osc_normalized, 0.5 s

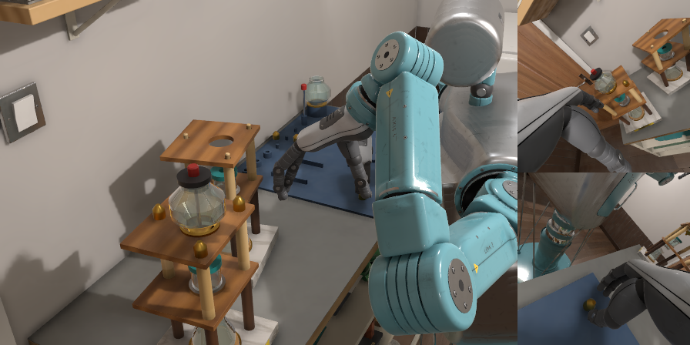R 292 -335 52, 1 0 -100, 2 100 0, 36, tips 15 21 124, 24 73 126, 6 73 126. L 341 269 401, 0 0 -100, -100 0 0, 96, tips 15 12 123, 21 -106 124, 4 -106 125. Base. Camera 280 1045 878, 17 -85 -50, -98 -17 -6

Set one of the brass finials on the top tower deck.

[-0.001, -0.002, -0.144, 0.000, 0.000, 0.000, 0.50, 0.000, 0.042, 0.000, 0.000, -0.049, 0.000, 0.000, -0.047, 0.000, 0.000, 0.000, 0.000, 0.000, 0.000, 0.000, -1.00, 0.000, 0.000, 0.000, 0.000, 0.000, 0.000, 0.000, 0.000, 0.000, 0.000, 0.000, 0.000]
